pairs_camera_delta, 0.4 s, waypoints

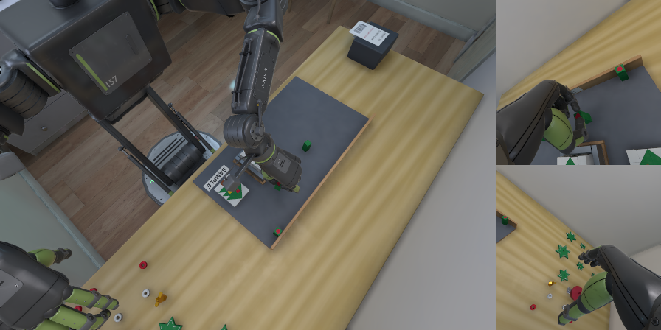R -251 178 368, 4 39 92, 77 58 -28, 96, tips 15 -12 123, 21 106 124, 4 106 125, -13 107 122, -28 104 102. L 84 52 636, 1 33 94, -91 -39 15, 4, tips 18 -32 107, 19 -59 108, 6 -43 67, -10 -40 60, -21 -40 54. Base. Camera 672, -4 -40 -92

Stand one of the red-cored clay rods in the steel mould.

R: position x=+0 y=+0 z=+0 rotation rx=-0.1 ry=+0.0 rz=+0.0 | L: position x=-21 y=-58 z=-16 rotation rx=+9.8 ry=+0.1 rz=+8.9 grip=-4 thumb thumb_x=+0 thumb_y=-4 thumb_z=-2 index index_x=+1 index_y=+5 index_z=-3 middle middle_x=+0 middle_y=-1 middle_z=-4 ring ring_x=+0 ring_y=-1 ring_z=-3 little little_x=+0 little_y=-1 little_z=-2 | base forward=+0 left=+0 turn_left=+0.0
